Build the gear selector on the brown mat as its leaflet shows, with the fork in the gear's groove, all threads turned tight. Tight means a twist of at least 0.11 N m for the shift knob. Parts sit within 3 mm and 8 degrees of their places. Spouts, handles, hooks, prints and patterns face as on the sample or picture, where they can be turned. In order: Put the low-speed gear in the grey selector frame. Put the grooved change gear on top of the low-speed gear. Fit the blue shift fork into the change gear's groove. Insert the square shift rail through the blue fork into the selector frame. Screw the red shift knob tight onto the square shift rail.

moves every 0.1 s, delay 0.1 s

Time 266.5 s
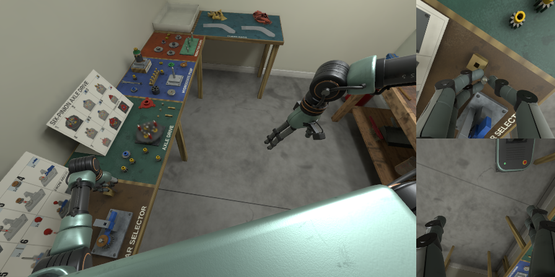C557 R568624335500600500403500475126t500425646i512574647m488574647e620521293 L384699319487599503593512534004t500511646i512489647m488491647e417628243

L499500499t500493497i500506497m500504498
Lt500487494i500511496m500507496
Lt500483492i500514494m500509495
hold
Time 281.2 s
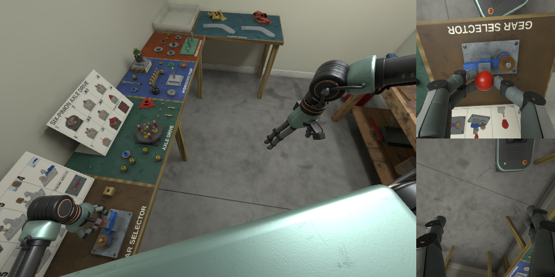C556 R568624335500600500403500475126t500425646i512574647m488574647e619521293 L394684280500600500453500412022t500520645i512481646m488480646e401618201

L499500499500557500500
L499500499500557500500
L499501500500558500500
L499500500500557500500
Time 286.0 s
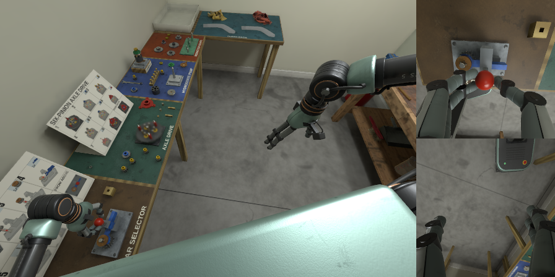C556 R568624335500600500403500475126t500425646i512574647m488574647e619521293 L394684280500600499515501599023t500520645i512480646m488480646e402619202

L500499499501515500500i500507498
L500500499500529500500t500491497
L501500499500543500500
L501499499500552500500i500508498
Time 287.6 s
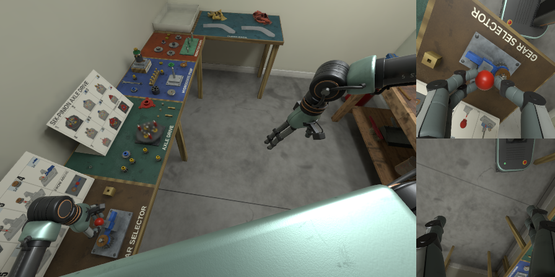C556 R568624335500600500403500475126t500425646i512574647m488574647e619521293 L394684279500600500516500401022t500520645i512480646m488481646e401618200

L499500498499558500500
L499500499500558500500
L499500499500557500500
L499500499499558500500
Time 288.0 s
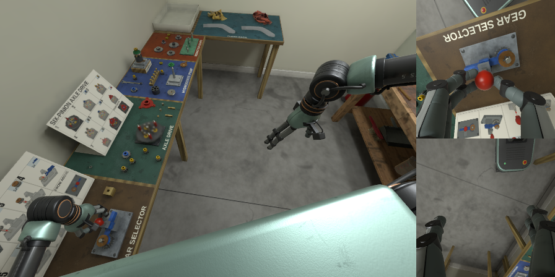C557 R568624335500600500403500475126t500425646i512574647m488574647e619521293 L394684280500600500437500422022t500520645i512480646m488481646e401618200

L499500499499559500500
L499500499500557500500
L499500499500557500500
L499500499500558500500
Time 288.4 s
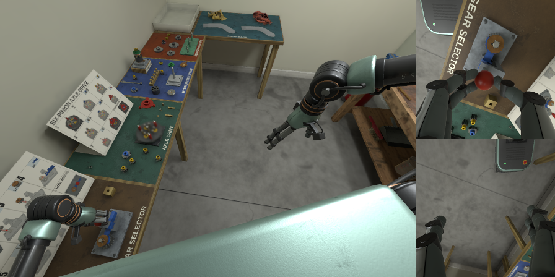C557 R568624335500600500403500475126t500425646i512574647m488574647e619521293 L394684280500600500400500497022t500520645i512480646m488481646e401618201

L500500499500557500500
L500500499500557500500
L500500499500558500500
L500500499500552500500
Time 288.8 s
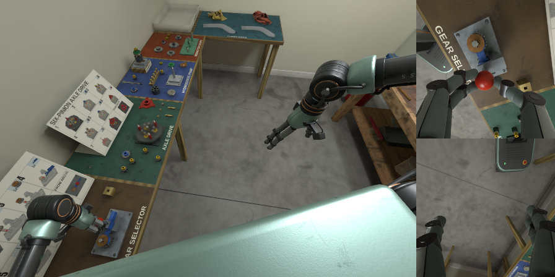C557 R568624335500600500403500475126t500425646i512574647m488574647e619521293 L394684280500600500432500573022t500520645i512480646m488481646e401618201

L500500499500541500500t500490497i500508498m500508498
L500500499500525500500t500496499i500503499m500503499
L499500499500510500500t500501500i500499500m500499500
L499500499500491500500t500502500i500498500m500498500
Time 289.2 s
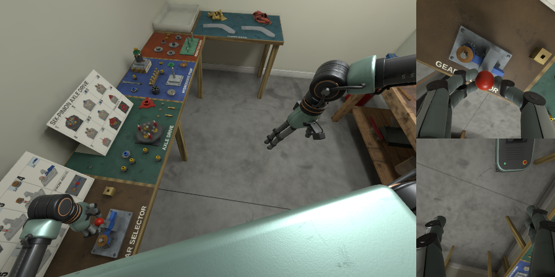C556 R568624335500600500403500475126t500425646i512574647m488574647e619521293 L394684280500600499475501597023t500521645i512480646m488481646e401619202

L499500498500475501500t500503500i500497500m500497500
L499500499501460501500t500503500i500496500m500496500
L500499499501450500500i500498500
L500499498500445500500t500502500i500498500
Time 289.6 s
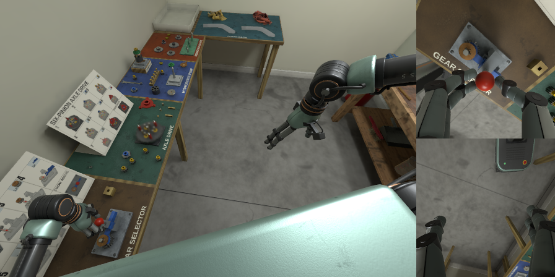C556 R568624335500600500403500475126t500425646i512574647m488574647e619521293 L394685280500600500437500578031t500524645i512477646m488477646e402618201

L499499498500444500500m500499500
L500499499500444500500m500499500
L500499498500444500500t500501500i500499500
L500499498500444500500
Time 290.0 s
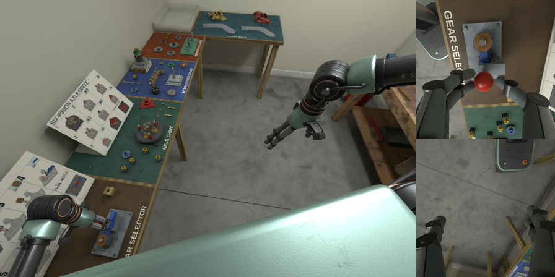C556 R568624335500600500403500475126t500425646i512574647m488574647e619521293 L394684280500600499400500506033t500526645i512475646m488475646e401618201

L500499498500445501500
L500500498500443501500
L501500498501443500500
L501499498501444500500
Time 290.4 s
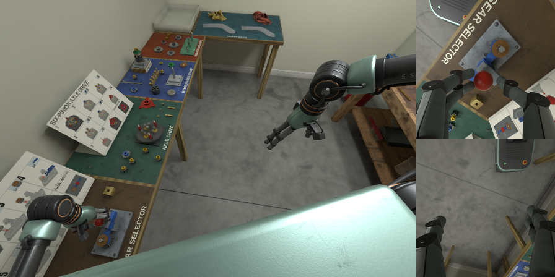C556 R568624335500600500403500475126t500425646i512574647m488574647e619521293 L394684279500600499427499431034t500526645i512475646m488475646e401618201

L501499498500444500500
L501499499500443500500
L501499500500444500500
L501499500500444500500
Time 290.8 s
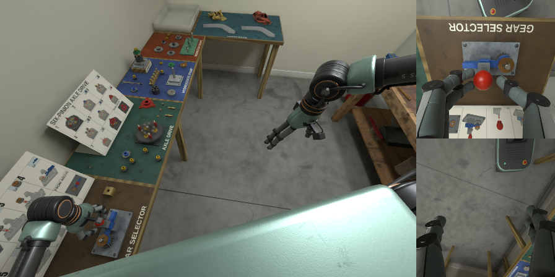C556 R568624335500600500403500475126t500425646i512574647m488574647e619521294 L394684279500600500502500400034t500527645i512475646m488475646e401618201

L501500499500444500500
L501500499500444500500
L501499499500444501500
L500499500500444501500
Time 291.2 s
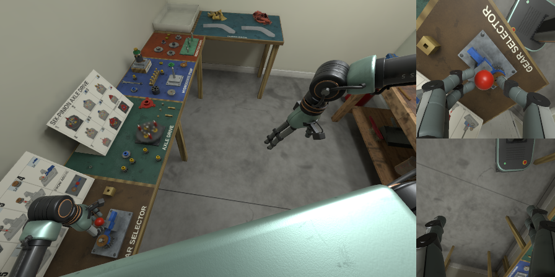C556 R568624335500600500403500475126t500425646i512574647m488574647e619521293 L395684279500600499574499433034t500527645i512475646m488475646e402619201

L500499500501443500500
L500500500501444500500
L500500500500445500500
L500499500500444500500
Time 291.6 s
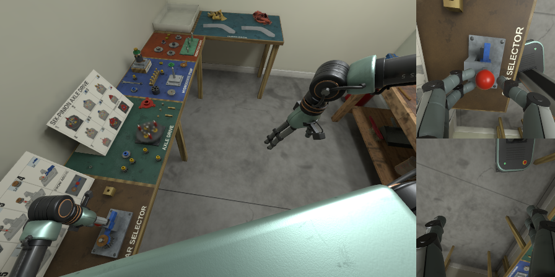C556 R568624335500600500403500475126t500425646i512574647m488574647e619521293 L395684280500600500600500509034t500527645i512475646m488475646e402619201

L500499500500443500500
L500499500500443501500
L499499500500444501500t500498500i500502500m500502500
L499499499501450500500t500490500i500510500m500510500
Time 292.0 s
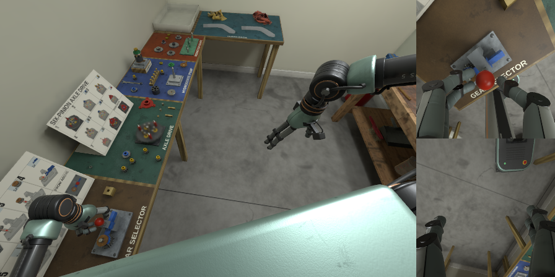C556 R568624335500600500403500475126t500425646i512574647m488574647e619521293 L395684280500600499560501580034t500526645i512475646m488475646e402619202

L499500499501460500500t500497499i500502500m500502500
L500500499500476500500t500492498i500505499m500506499
Lt500489496i500507497m500508497
L500499499500498500500t500488496i500508497m500509497
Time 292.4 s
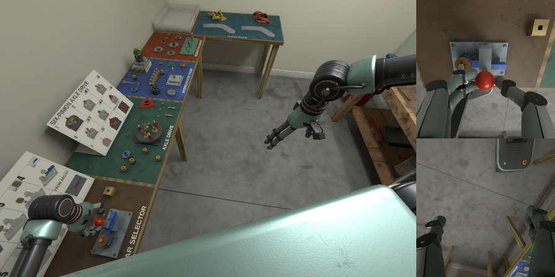C556 R568624335500600500403500475126t500425646i512574647m488574647e619521294 L394684280500600500516500599025t500522645i512479646m488479646e402619202

Lt500488496i500509498m500510497
Lt500488496
L500499499500501500500
L500499499500512500500
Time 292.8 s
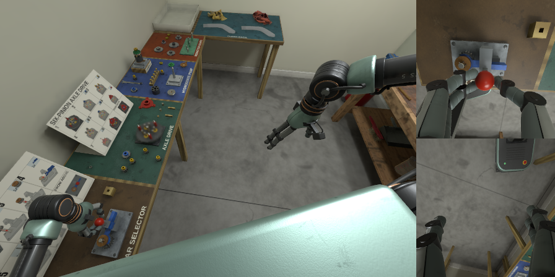C556 R568624335500600500403500475126t500425646i512574647m488574647e619521293 L394684280500600500515500599023t500521645i512480646m488480646e402619201

L500499499500526500500
L500499499500541500500
L501500498500552500500
L501500498500556500500
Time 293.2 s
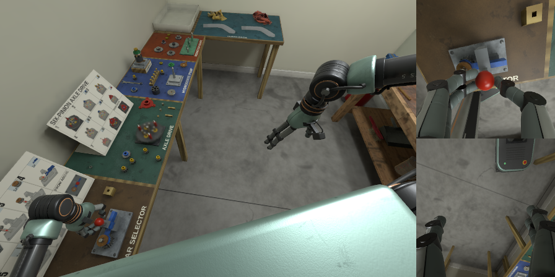C556 R568624335500600500403500475126t500425646i512574647m488574647e619521293 L394684280500600500557501582023t500521645i512480646m488480646e402619201

L501499498500556500500
L500499498500558499500
L500500497500558499500
L500500497500559500500
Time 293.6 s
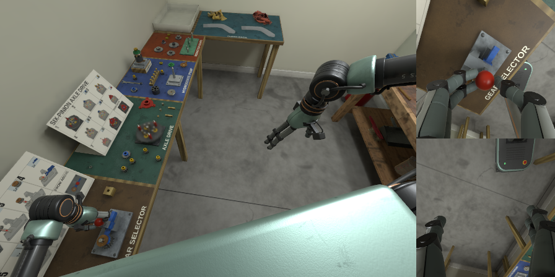C557 R568624335500600500403500475126t500425646i512574647m488574647e619521293 L395684280500600500599500513023t500521645i512480646m488480646e402619201

L500499497500559500500
L500499497500557500500
L499500498500558500500
L499500498499558500500
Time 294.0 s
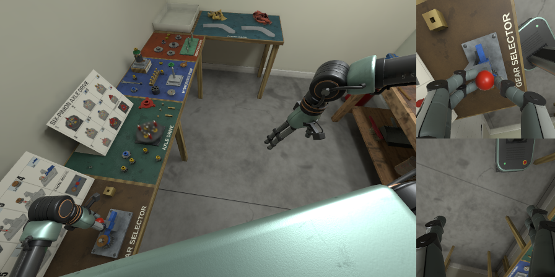C557 R568624335500600500403500475126t500425646i512574647m488574647e619521293 L395684279500600500575500434023t500521645i512480646m488480646e402618200

L499499498499558500500
L499500498500557500500
L499500498500559499500
L499499498500558500500
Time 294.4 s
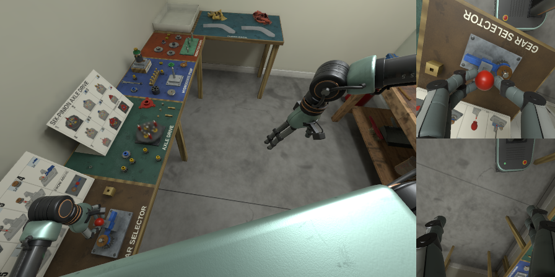C557 R568624335500600500403500475126t500425646i512574647m488574647e619521293 L394685279500600500499500400023t500520645i512480646m488480646e401618200

L498500499500558500500
L498500499500558500500
L499499499500557500500
L499500499500558500500
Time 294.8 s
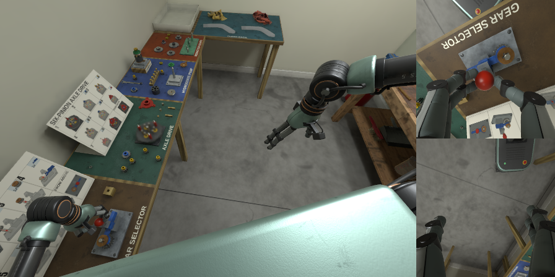C556 R568624335500600500403500475126t500425646i512574647m488574647e619521293 L394685280500600500425500434023t500520645i512480646m488480646e401618200

L499500500500559500500
L500500500500558500500
L500500500500558501500
L500500500500559501500
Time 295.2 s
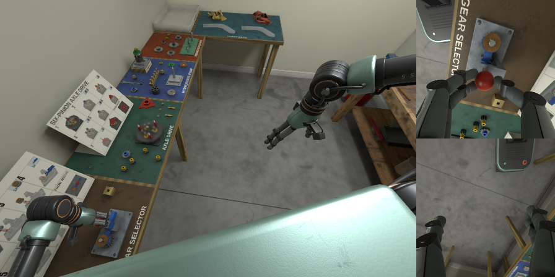C556 R568624335500600500403500475126t500425646i512574647m488574647e619521293 L394685280500600500401500513023t500520645i512480646m488480646e401618201

L500500500500559500500
L500500499500557500500
L500500499500552500500
L500500499500542500500t500489496m500509497
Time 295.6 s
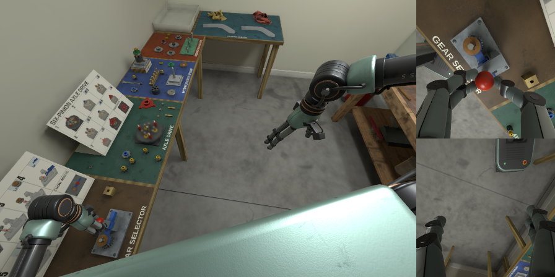C556 R568624335500600500403500475126t500425646i512574647m488574647e619521293 L394685280500600500444500583023t500520645i512480646m488480646e402619201

L500500499500529500500t500495499i500504499m500504499
L500500499500513500500t500501500i500499500m500499500
L500500499500495500500t500502500i500498500m500498500
L499500499500478500500t500502500i500497500m500497500
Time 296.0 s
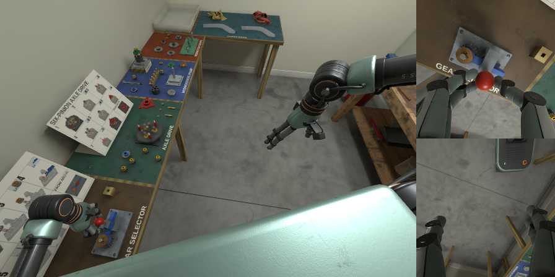C556 R568624335500600500403500475126t500425646i512574647m488574647e619521293 L394685280500600499475500597026t500522645i512479646m488479646e402619202

L499500499500462500500t500503500i500496500m500497500
L499499499501450500500i500497500
L500499498501445500500t500502500i500498500m500498500
L500499498500442500500
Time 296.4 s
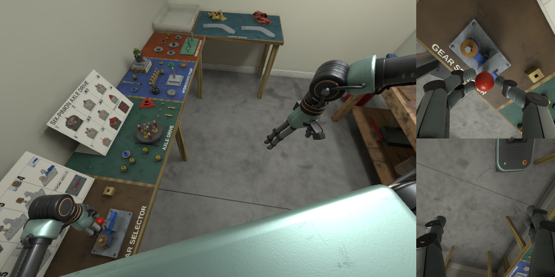C556 R568624335500600500403500475126t500425646i512574647m488574647e619521293 L394685280500600500425500566032t500525645i512476646m488476646e402618201

L500499498500442500500t500501500i500499500m500499500
L500499498500442500500m500499500
L500499498500441500500
L500499498500443500500
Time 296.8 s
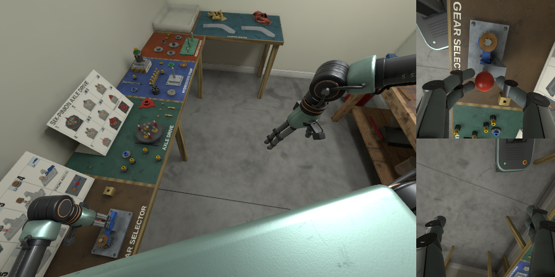C556 R568624335500600500403500475126t500425646i512574647m488574647e619521293 L394685280500600500401500486034t500526645i512475647m488475646e401618201

L500500498500442500500
L500500498500442500500
L501499498500442500500
L501499499500442501500t500499500i500501500m500501500
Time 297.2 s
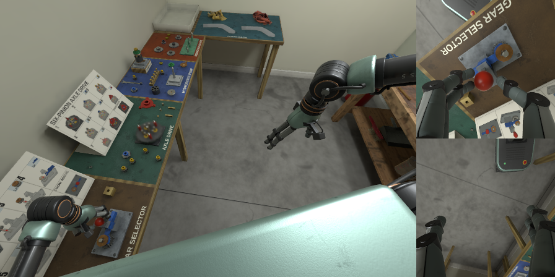C556 R568624335500600500403500475126t500425646i512574647m488574647e619521293 L394685279500600500445500416034t500526645i512475647m488475646e401618201

L501499499500448501500t500491500i500509500m500509500
L501499499500457500500t500498500i500502500m500502500
L501499499500471500500t500494498i500505499m500505499
L500500499500487500500t500498499i500502499m500502499
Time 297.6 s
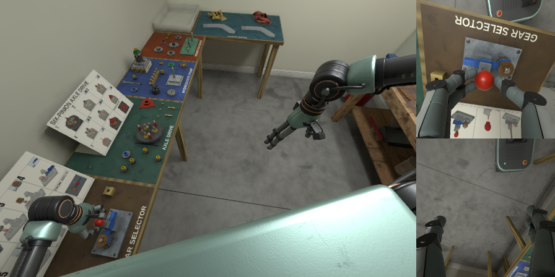C556 R568624335500600500403500475126t500425646i512574647m488574647e619521293 L394685279500600499512499401027t500522645i512478647m488478647e402618201

Lt500493499i500506499m500506499
Lt500489497i500509498m500509498
L500499498500509500500t500487496i500510497m500510497
L499500498500523500500i500510497m500510497
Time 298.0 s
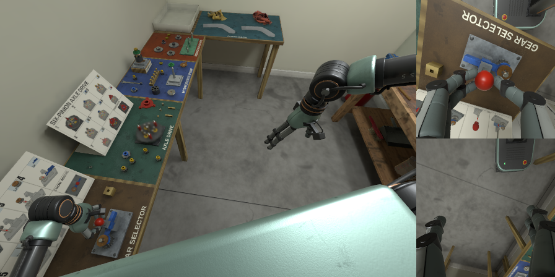C556 R568624335500600500403500475126t500425646i512574647m488574647e619521293 L394685279500600499517500401023t500520645i512480646m488480646e402618201

L499500499500537500500
L499500499500548499500
L499500499500553499500
L499500499500554500500
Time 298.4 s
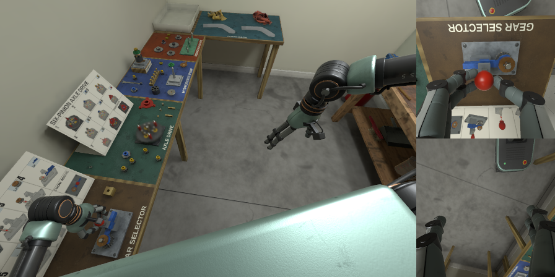C556 R568624335500600500403500475126t500425646i512574647m488574647e619521293 L394685279500600500460500408022t500519645i512480646m488480646e401618201

L499500499500555500500
L500500500500555500500
L500500500500552500500
L500500499500546500500
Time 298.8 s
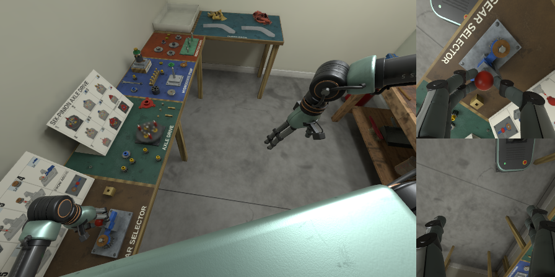C556 R568624335500600500403500475126t500425646i512574647m488574647e619521293 L394685280500600500406500465022t500519645i512480646m488480646e402618201

L500500499500540500500
L500500499500536500500
L500500499500532500500
L500500499500529500500
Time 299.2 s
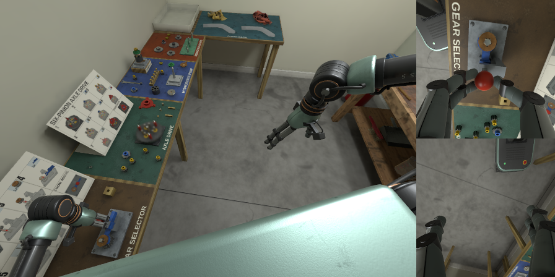C557 R568624335500600500403500475126t500425646i512574647m488574647e619521293 L394685280500600500402500522022t500519645i512480646m488480646e402618201

L500500499500524500500
L500500498500520500500
L499500497499514500500i500513496m500507498
hold
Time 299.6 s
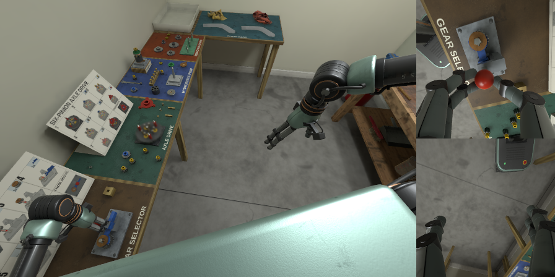C557 R568625335500600500403500475126t500425646i512574647m488574647e619521293 L394685280500600500414500551022t500519645i512478647m488483646e402619201

L498500496500502500500
Li500514496m500504499
L499500498500500500500
hold
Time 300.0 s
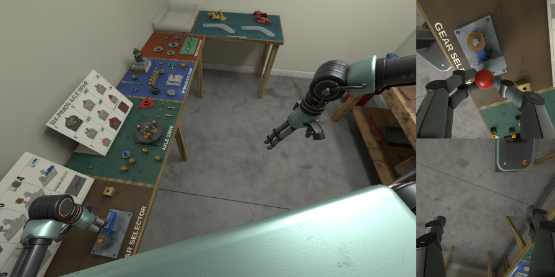C557 R568624335500600500403500475126t500425646i512574647m488574647e619521293 L394685280500600500415500553021t500519645i512478647m488483646e402619201

hold
hold
hold
L500499499500500500500
hold
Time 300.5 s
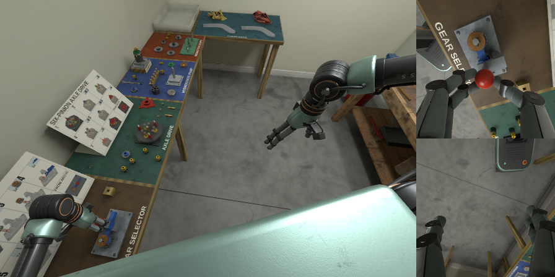C557 R568624335500600500403500475126t500425646i512574647m488574647e619521293 L394685281500600500415500553021t500520645i512478647m488484646e402619202

hold
hold
L500499499500500500500
hold
hold
